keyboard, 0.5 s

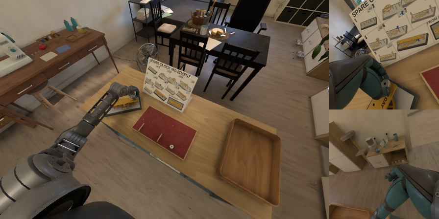R 503 494 -317, 26 57 78, 83 29 -48, 96, tips 15 -12 123, 21 106 124, 4 106 125, -13 107 122. L -228 693 536, -1 100 0, -35 0 -94, 18, tips 15 -30 124, 24 -63 125, 6 -64 125, -10 -41 58. Base. Head 36 59. Camera 786, 0 85 52, 100 0 0

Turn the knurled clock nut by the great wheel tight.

L> f1 s1 e50 x15 ring 0 -1 -1
